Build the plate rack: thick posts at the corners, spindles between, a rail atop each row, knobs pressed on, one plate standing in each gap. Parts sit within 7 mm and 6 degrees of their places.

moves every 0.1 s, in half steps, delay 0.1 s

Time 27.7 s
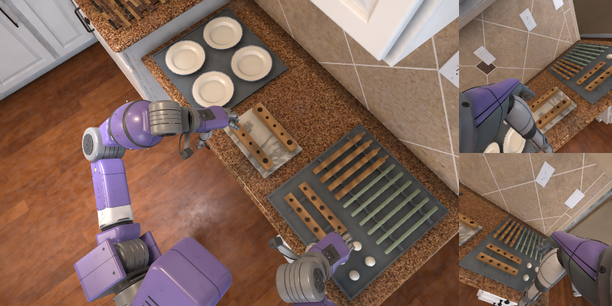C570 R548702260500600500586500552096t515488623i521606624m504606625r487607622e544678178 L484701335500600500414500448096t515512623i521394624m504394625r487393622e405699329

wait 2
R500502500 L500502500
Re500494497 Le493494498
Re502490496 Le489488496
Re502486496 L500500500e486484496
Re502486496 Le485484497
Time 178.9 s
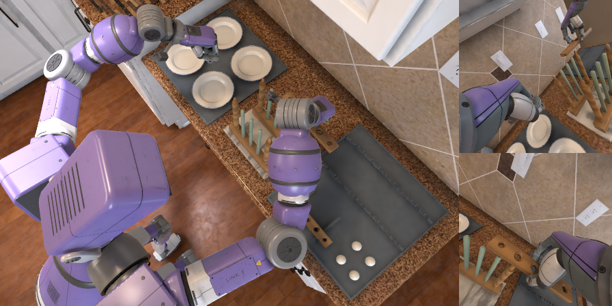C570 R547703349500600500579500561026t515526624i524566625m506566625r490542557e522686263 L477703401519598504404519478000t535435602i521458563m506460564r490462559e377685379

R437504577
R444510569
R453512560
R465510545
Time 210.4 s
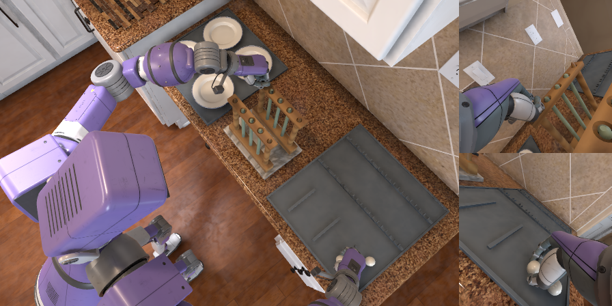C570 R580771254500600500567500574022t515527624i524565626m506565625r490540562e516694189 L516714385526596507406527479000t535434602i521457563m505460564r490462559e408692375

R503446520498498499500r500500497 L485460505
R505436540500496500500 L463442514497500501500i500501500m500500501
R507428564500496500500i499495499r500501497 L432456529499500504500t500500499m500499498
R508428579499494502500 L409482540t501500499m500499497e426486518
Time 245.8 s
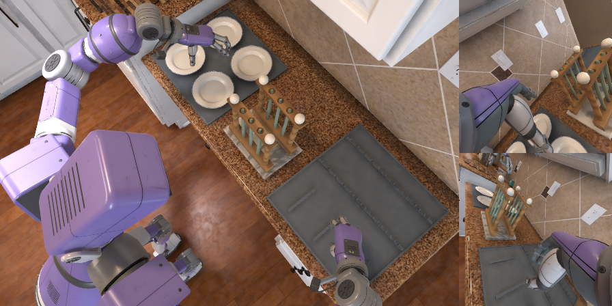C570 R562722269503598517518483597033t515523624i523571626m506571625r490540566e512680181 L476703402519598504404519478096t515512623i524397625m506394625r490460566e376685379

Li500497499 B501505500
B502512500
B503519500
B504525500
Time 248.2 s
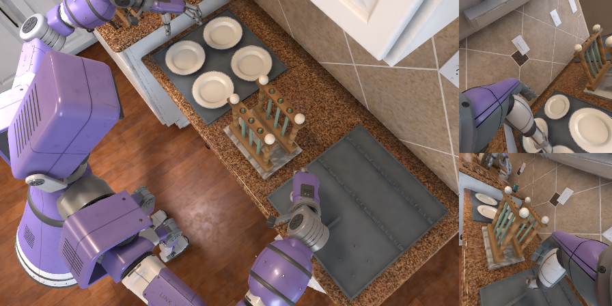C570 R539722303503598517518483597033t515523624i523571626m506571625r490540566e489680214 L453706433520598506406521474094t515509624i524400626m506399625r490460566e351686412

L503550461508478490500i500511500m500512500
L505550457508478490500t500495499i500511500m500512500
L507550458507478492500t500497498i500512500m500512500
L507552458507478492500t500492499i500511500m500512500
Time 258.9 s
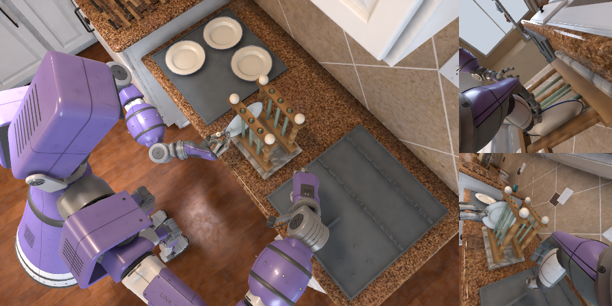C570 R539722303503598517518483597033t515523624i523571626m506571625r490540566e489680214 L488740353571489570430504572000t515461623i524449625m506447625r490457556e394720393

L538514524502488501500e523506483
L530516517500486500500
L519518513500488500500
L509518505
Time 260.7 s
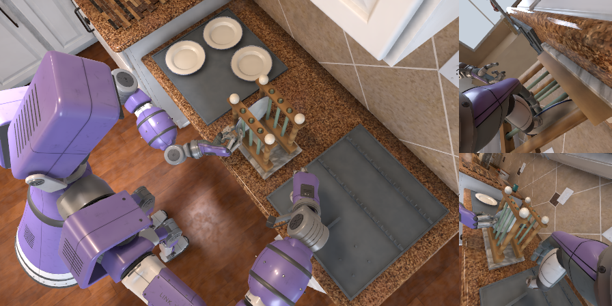C570 R539722303503598517518483597033t515523624i523571626m506571625r490540566e489680214 L496745358563489577423502564006t515465624i523444625m507443625r490457557e399722388

Lt500500501r500501505
L495500496r500501505
L488500487r500501504
L479500476
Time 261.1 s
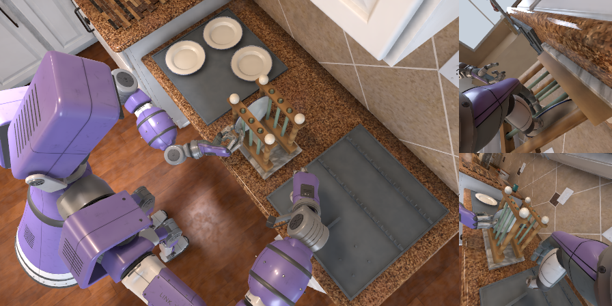C570 R539722303503598517518483597033t515523624i523571626m506571625r490540566e489680214 L495745358563489577423502564013t515468624i524439625m507440625r490459564e399722388

L470498466498498499500
L463498474493496495500t500502500i500497500m500497500e490514492
L458496498486490491500e482514498
L458494523481486487500e471516503
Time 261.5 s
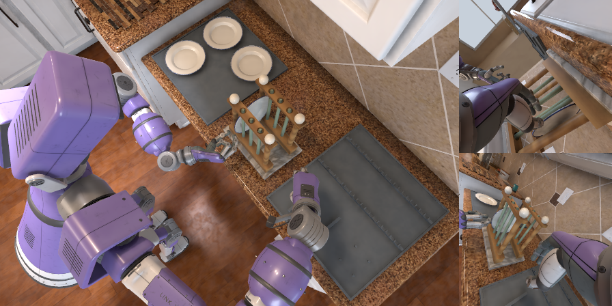C570 R539722303503598517518483597033t515523624i523571626m506571625r490540566e489679214 L489745352562490578422505563013t515468625i524439625m507439625r490460566e398725386

L457492538477482481500e464518504
L457492544475480481500e464516506
L456492546473480480500e464514506
L456492546473480480500e464512504
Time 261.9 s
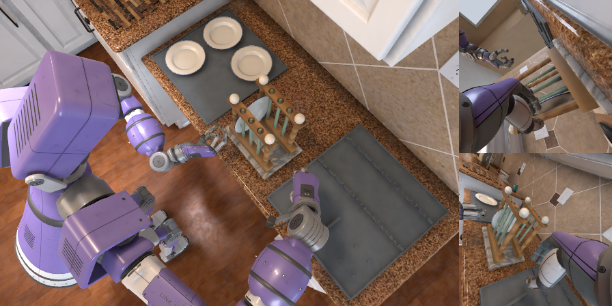C570 R539722303503598517518483597033t515523624i523571626m506571625r490540566e489679214 L480744359552497586417523551017t515469625i524437625m507437625r490460566e391729387

L455490548473478480500e464510504
L456492546473478480500e466510505
L456490546473480480500e466508505
L456490546475480481500e466506507
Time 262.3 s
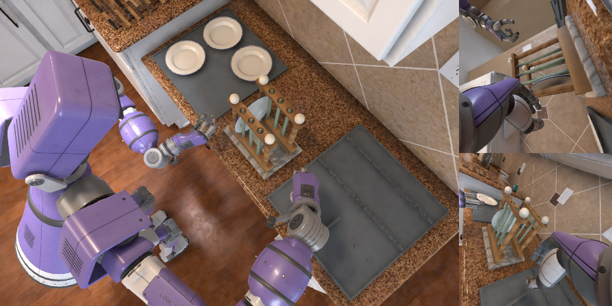C570 R539722303503598517518483597033t515523624i523571626m506571625r490540566e489680214 L470742370539508592416544531017t515469625i524437625m507437625r490460566e383731389

L455490548475480481500e466502505
L455490548473478480500e466502507
L455490548473478480500e466500507
L456492546475480481500e459506502
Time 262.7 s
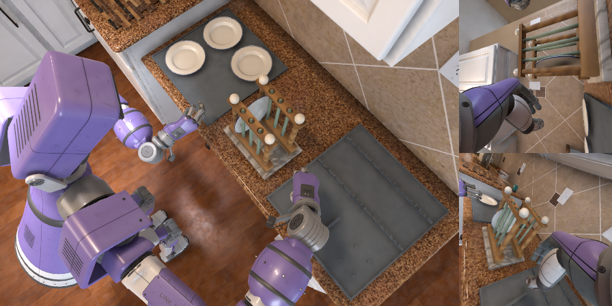C570 R539722303503598517518482597033t515523624i523571626m506571625r490540566e489679214 L460741380527522594421560509018t515469625i524437625m507437625r490460566e375731390

L455490550475480481500e451512495
L455492550473480480500e448514490
L459496549473480480500e452514487
L467502552475480481500
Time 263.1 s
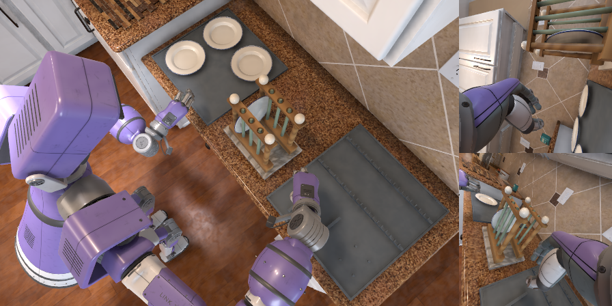C570 R539722303503598517518483597033t515523624i523571626m506571625r490540566e489680214 L450740390518537591430570485018t515469625i524437625m507437625r490460566e366733390

L474512555475480481500
L479518558473478480500
L484524558473480480500
L487526559475480481500
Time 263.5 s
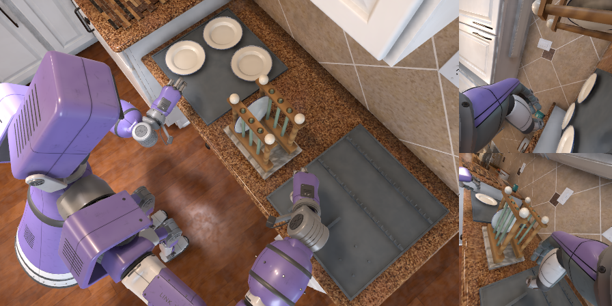C570 R539722303503598517518483597033t515523624i523571626m506571625r490540566e489680214 L444742401511552585445574462018t515469625i524437625m507437625r490460566e359734389

L487528559475480481500
L487528559473480482500e492494506
L486528559473480482500e491492507
L487526561475480481500e490494505
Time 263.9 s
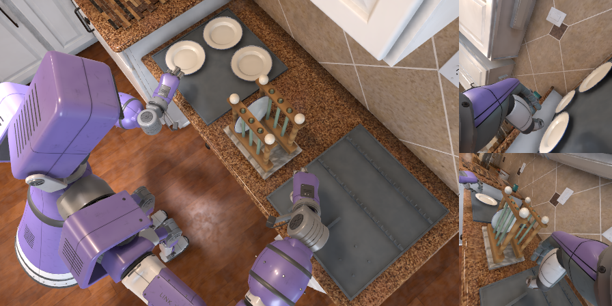C570 R539722303503598517518483597033t515523624i523571626m506571625r490540566e489680214 L441749414508566574463571440018t515469625i524437625m507437625r490460566e356733389

L485528560475480481500e489496502
L487532555476484483500e491496501
L491540543481486487500e494500498
L495544532488490492500
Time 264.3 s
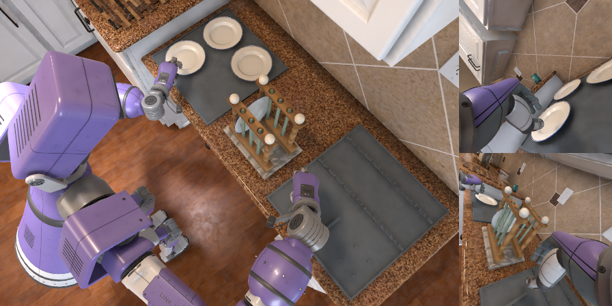C570 R539722303503598517518483597033t515523624i523571626m506571625r490540566e489679214 L438755426508578562481562424018t515469625i524437625m507437625r490460566e354732390

L499542515495496496500
L500530506
hold
L500502500
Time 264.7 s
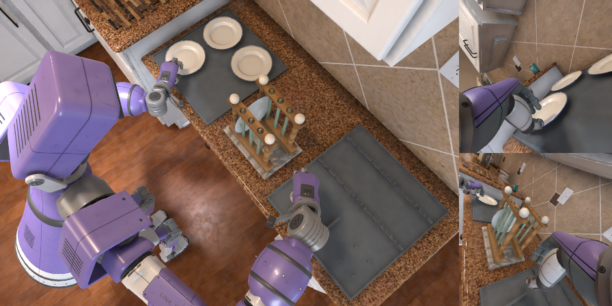C570 R539722303503598517518483597033t515523624i523571626m506571625r490540566e489679214 L437764430509581558487559420018t515469625i524437625m507437625r490460566e354733389

hold
hold
L499508502
L501516504
L501524509
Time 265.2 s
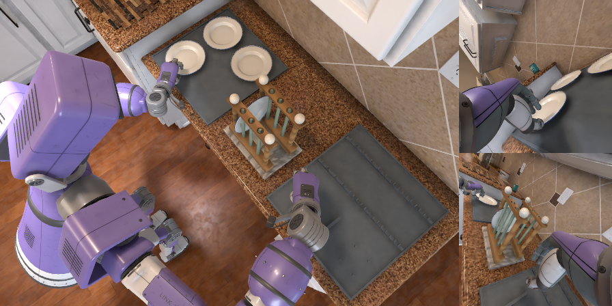C570 R539722303503598517518483597033t515523624i523571626m506571625r490540566e489679214 L437765430509581558487559420018t515469625i524437625m507437625r490460566e354734388

L502528511
L500524517
L501516522
L502506520
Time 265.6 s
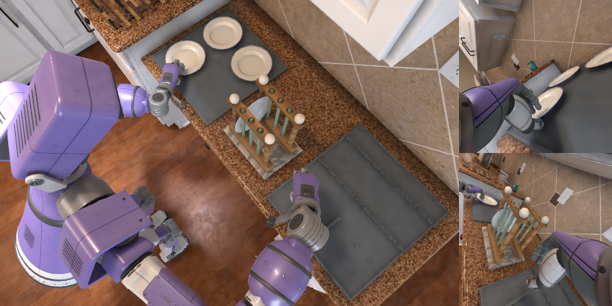C570 R539722303503598517518483597033t515523624i523571626m506571625r490540566e489679214 L438770433509581558487559420018t515469625i524437625m507437625r490460566e355735387

L504504514
L502502507t500501500
hold
Lt500502500
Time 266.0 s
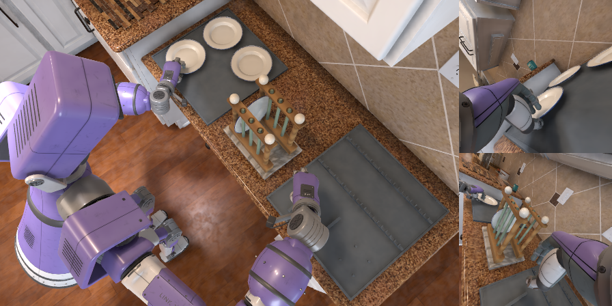C570 R539722303503598517518483597033t515523624i523571626m506571625r490540566e489679214 L438771436509581558487559420017t515468624i524437625m507437625r490460566e355734388

Lt500498500i500502500m500502500
Lt500496500i500504500m500505500
hold
Lt500502500i500504500m500505500
Li500504500m500505500
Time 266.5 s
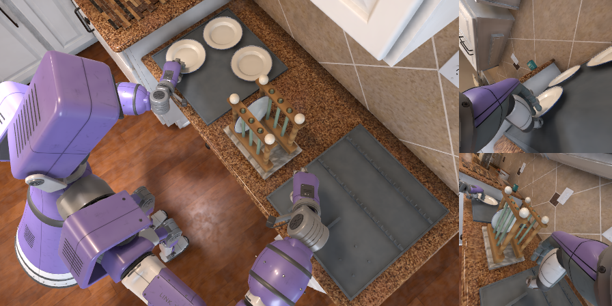C570 R539722303503598517518483597033t515523624i523571626m506571625r490540566e489679214 L438771436509581558487559420010t515466624i524441625m507442625r490460566e355734388

Li500504500m500505500
Li500504500m499500500
Li499504500
Li499505500m500499499
Lt500493498i499503498m500505498
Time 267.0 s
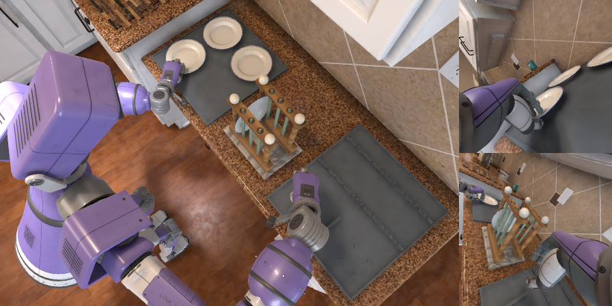C570 R539722303503598517518483597033t515523624i523571626m506571625r490540566e489679214 L438771436509581558487559420010t515469624i524445625m506443626r490460566e355734388

L499500502i499502498r500500499
L501492503i499502498r500500498
L501482504t501493499m500505499
L501466509t501492498i500503499m500505498r500500498e496484518
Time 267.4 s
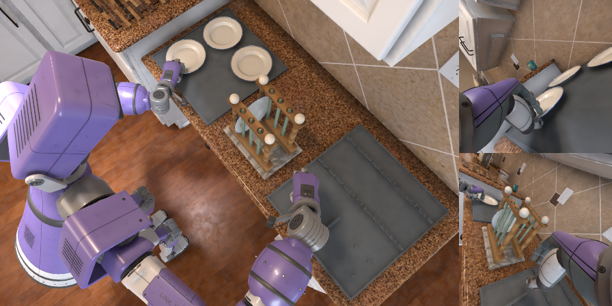C570 R539722303503598517518483597033t515523624i523571626m506571625r490540566e489679214 L438770436509581558487559420007t515467624i523446624m506445625r490460565e355734388

L502456511t501491498
L502450511t501490497i499504499m499505497
L502450511t500490497i499504499m499505498r500500499
L502446511t500490497i499505499m499506498
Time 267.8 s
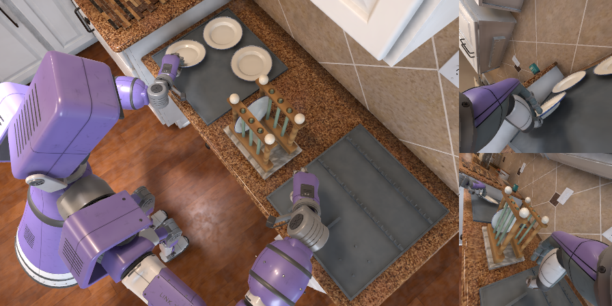C570 R539722303503598517518483597033t515523624i523571626m506571625r490540566e489680214 L438762438509581558487559420002t516464623i524447624m506447624r490460563e355731391

L502440511t501489497i499506498
L502436511t501488496i498507497m500506497r500499499e499476521
L502436507502502501500t501487495i498508497m500507496
L503448486507508505500t501486495m500508496
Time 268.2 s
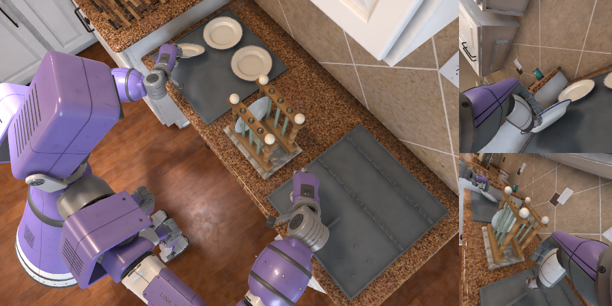C570 R539722303503598517518483597033t515523624i523571626m506571625r490540566e489680214 L439750440509581558487559420000t515463623i523448625m506448625r490459562e355727395

L503468461514512509500t501485495i498509497m499509496r500500499
L502484439519516511500t501485494i498510496m499510495
L504496423524520515500t501484494m499511494
L503502414526524518500t501483493i498511495m499512493
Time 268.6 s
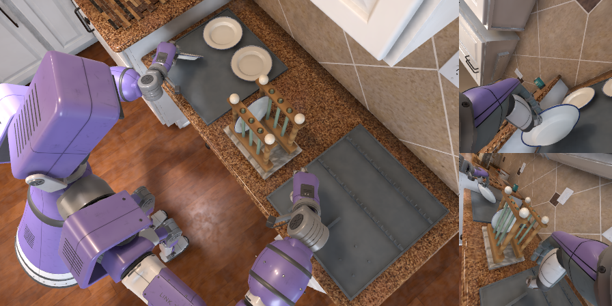C570 R539722303503598517518483597033t515523624i523571626m506571625r490540566e489680214 L439742434510576564478564427000t515462623i523447625m506448625r490459561e354726396

L504502412526524518500t501482493i497512495e494510492
L504502417526522516500t502481492m498513492r500500499e498508493
L503504418526522516500t502480492
L503506414527524518500t502479491i497513494m499514492
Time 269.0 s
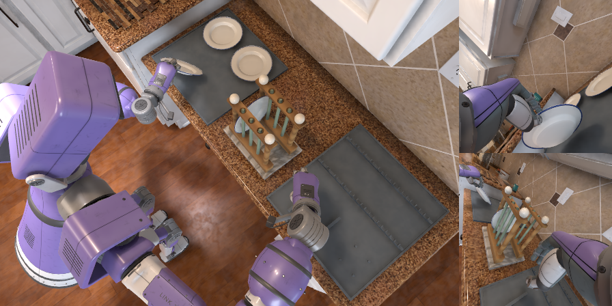C570 R539722303503598517518483597033t515523624i523571626m506571625r490540566e489680214 L440741416513564576458573445000t515462623i523448625m506448625r490459560e353728394

L502504416526524518500t501478490m496514491
L502502416526524518500t501477490i497514494m497515491
L502504416526522518500t502476489i497515493m499515490e507516487
L502506416526522516500e509514486
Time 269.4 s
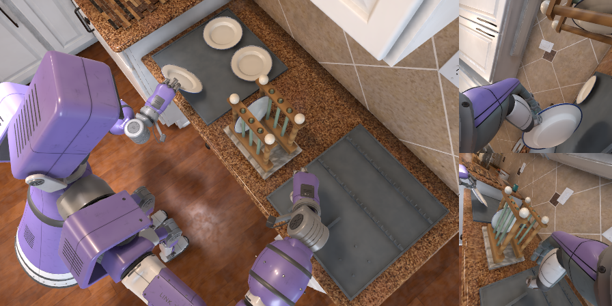C570 R539722303503598517518483597033t515523624i523571626m506571625r490540566e489680214 L441742398519551584441574468000t515461623i522448625m507448625r490459560e352732390

L504504417526524516500t503474488i498516492m499516489r500499499e507514486
L503504418526524518500e505516485
L501504420526522518500t503473487i500518491m499517489e508516484
L502502418528522516500e510516484
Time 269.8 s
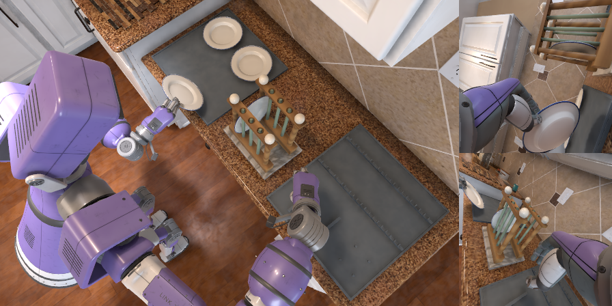C570 R539722303503598517518483597033t515523624i523571626m506571625r490540566e489680214 L442742381528537588429570493000t515461623i519447625m505449625r490458559e354735387

L503502418526524516500t502472486i499519490m499518488r500500499e510514484
L503504418526524518500t502471485e512514485
L506502424526522518500t502470484i497518491m498519487
L513500428526522516500t502468483i495515492m498520486
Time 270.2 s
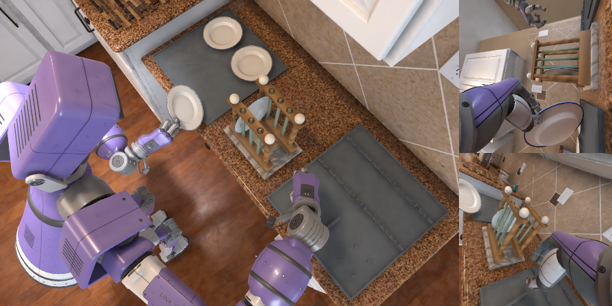C570 R539722303503598517518483597033t515523624i523571626m506571625r490540566e489679214 L443742363539525589422560518000t516461623i524449625m506448625r490458558e356738383

L521498435526524516500
L527496442526524518500t503466482i495517492m498521485r500500499
L530496445526524518500t504465481i493515493m498522484e534502499
L532496446526524516500e540500501
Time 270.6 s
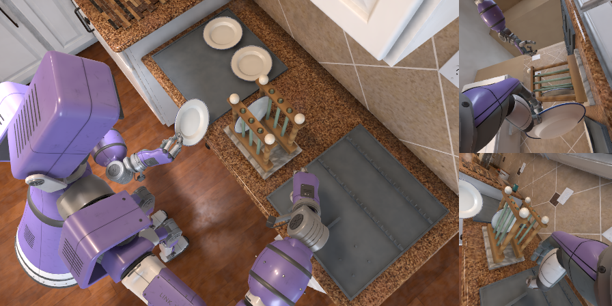C570 R539722303503598517518483597033t515523624i523571626m506571625r490540566e489679214 L447742349552513585420544542000t515462623i526450624m506448625r490458558e361741381

L534494446526522516500t505464479i493516492m498523483e539500499
L534494446526522518500t505462478i492515492m497524482e539498497
L532494446526524518500e540496500
L532494446526524516500t506461477i494518490m497525482r500499499e542496500
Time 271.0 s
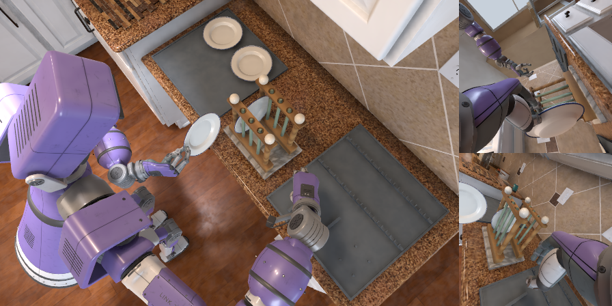C570 R539722303503598517518483597033t515523624i523571626m506571625r490540566e489679214 L455740337564505577425524561000t514461623i525450625m506448625r490458557e369741380

L531494449524522515500t507461476i494520489m497525481e546494497
L527494459521518514500
L520496469514514509500
L510498484507508505500
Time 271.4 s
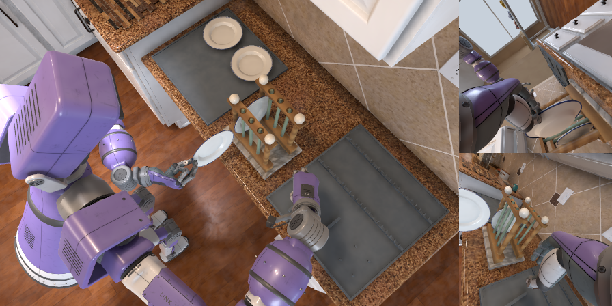C570 R539722303503598517518483597033t515523624i523571626m506571625r490540566e489679214 L461739326575500567434504575000t515461623i523449625m506448625r490457556e378740379

hold
L500498500
hold
L502498501
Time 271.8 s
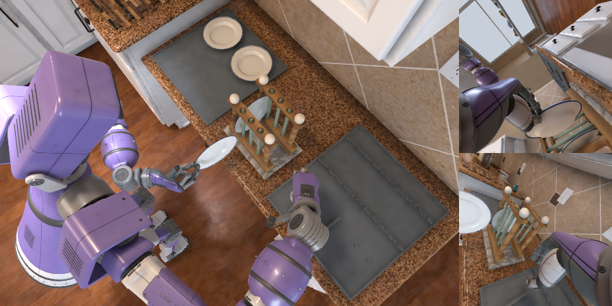C570 R539722303503598517518483597033t515523624i523571626m506571625r490540566e489679214 L463739324577500564436500577000t515461623i523449625m506448625r490457556e380740379

L508498507502498501500
L517496512m497526480
L527496518502496501500
L536496525
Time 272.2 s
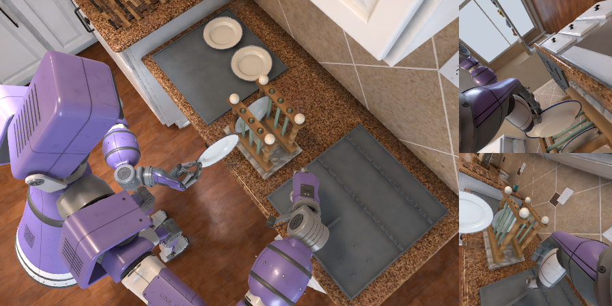C570 R539722303503598517518483597033t515523624i523571626m506571625r490540566e489679214 L465738326576500565435499576000t515461623i523449625m506448625r490457556e381739379

L539498527e521484514
L537498528e519482517
L531498521e513486511
L518498515e506492506
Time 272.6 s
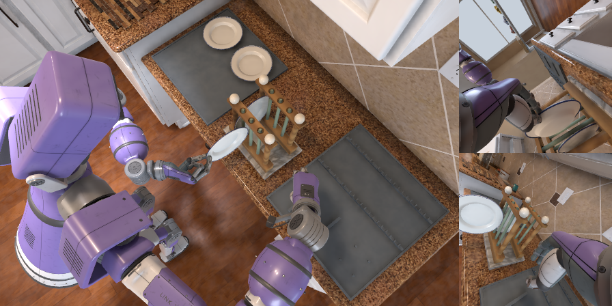C570 R539722303503598517518483597033t515523624i523571626m506571625r490540566e489680214 L473738331575500566434499575000t515461623i523449625m506449625r490457556e384736382

L508500507e503496503
Le502498501
hold
hold
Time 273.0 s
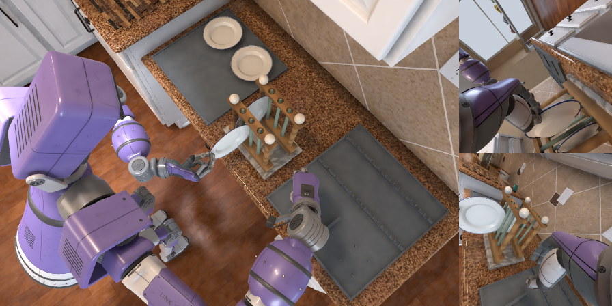C570 R539722303503598517518483597033t515523624i523571626m506571625r490540566e489680214 L475738332575500566434499575000t515461623i523449625m506449625r490457556e385735383

L515500505502498501500
L531498513502494501500
L548498526502494501500
L558500535502496501500
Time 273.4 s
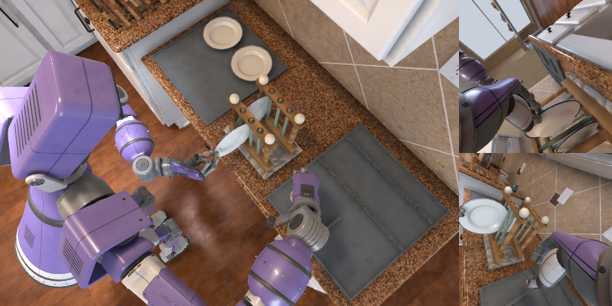C570 R539722303503598517518483597033t515523624i523571626m506571625r490540566e489680214 L479738334574500568432498574000t515461623i523449625m506449625r490457556e387735383

L560500540503496499500m497526479e526478509
L559502542500496500500e527478507
L554504538500496500500e524482504
L549508534500496500500
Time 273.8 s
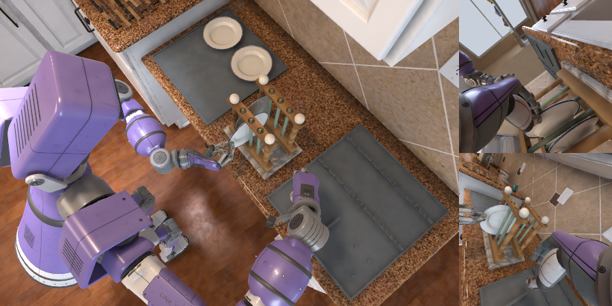C570 R539722303503598517518483597033t515523624i523571626m506571625r490540566e489679214 L492738343572500570430497572000t515461623i523449625m506449624r490457556e392731384

L543510528500490500500
L537514522500484500500
L528516516502484501500
L518518510502488501500
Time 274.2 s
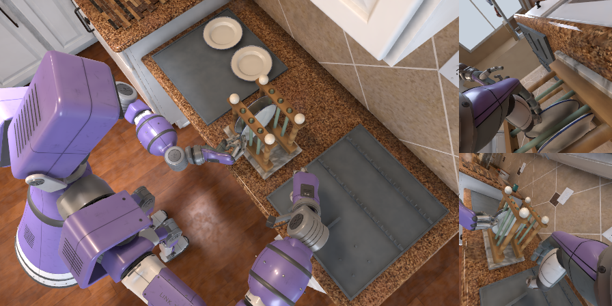C570 R539722303503598517518483597033t515523624i523571626m506571625r490540566e489679214 L500741349565500576424497565000t515461623i523449625m506449624r490457556e397731381

L509516505
L501512503
hold
hold
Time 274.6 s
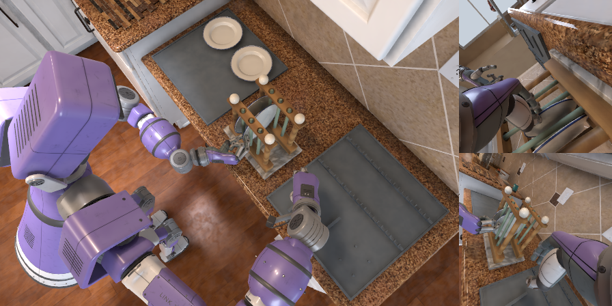C570 R539722303503598517518483597033t515523624i523571626m506571625r490540566e489679214 L502744350562500578422497562000t515462623i523449625m506449624r490457556e399732378

hold
L500502500t503478491i497510496m499514491
Lt500499500i500501500m500501500
Lt500501500i500499500m500499500
Lt500501500i501499500m501498500
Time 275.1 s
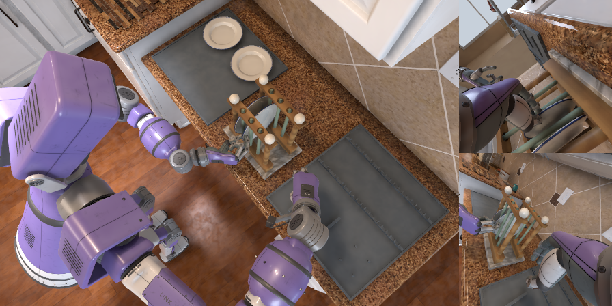C570 R539722303503598517518483597033t515523624i523571626m506571625r490540566e489679214 L502744350562500578422497562000t515463624i523448625m506448625r490457556e399732378

Lt500501499i500498499m500498499
Lt500502499i500498499m500498499
Lt500504500i500493500m500494500r500501504
Lt500504501m500494501r500502506
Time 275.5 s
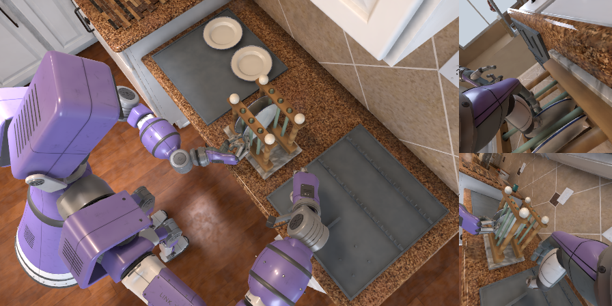C570 R539722303503598517518483597033t515523624i523571626m506571625r490540566e489679214 L502744350562500578422497562005t515465623i523446624m506446624r490457556e399732378

Lt500502501m500495501r500503507
Lt500500501r500501505
Lr500501504
Lm500499500
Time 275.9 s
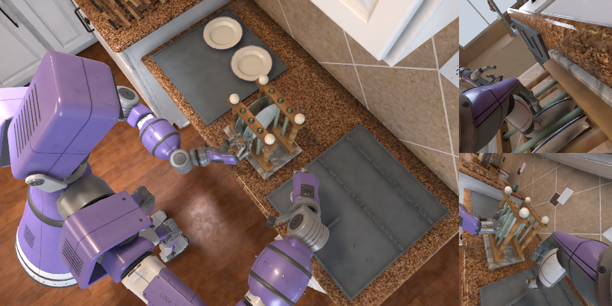C570 R539722303503598517518483597033t515523624i523571626m506571625r490540566e489679214 L502744350562500578422497562013t515468624i524440625m506440625r490460564e399732378

Lt500499500
L496500494
L488500485
L479500476500498500500e498506493
